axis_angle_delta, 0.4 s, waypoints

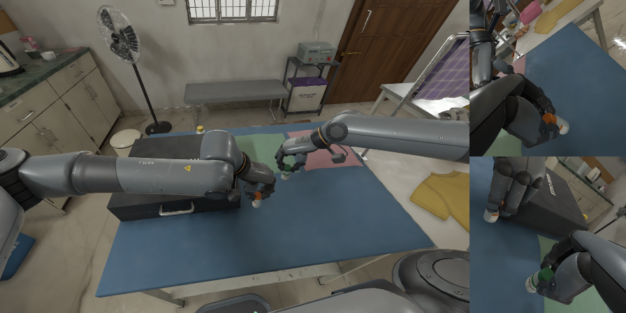R 475 -272 90, 0 0 -100, 56 83 0, 17, tips 16 30 124, 25 64 125, 6 62 124, -14 43 56. L 386 -138 96, -2 1 -100, -13 99 1, 13, tips 17 -30 124, 25 -61 124, 6 -58 125, -14 -43 56. Base. Head -11 46. Camera 130 -16 543, 68 -14 -72, -20 -98 0

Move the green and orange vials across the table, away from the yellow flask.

right position: -0.3 0.0 -2.6; rotation: 0.10 0.18 0.98 0.5; gripper: 0.2; thumb: 0.2 1.3 -0.4; index: -0.1 -0.8 -0.2; middle: 0.0 -0.6 -0.2; ring: 0.0 -0.1 0.0
left position: -0.5 0.0 -3.8; rotation: -0.41 -0.57 -0.71 0.6; gripper: 0.0; thumb: 0.1 -1.2 -0.4; index: 0.0 0.4 -0.1; middle: 0.0 0.9 -0.4; ring: 0.0 0.1 0.0
base: 0.0 0.0 0.0
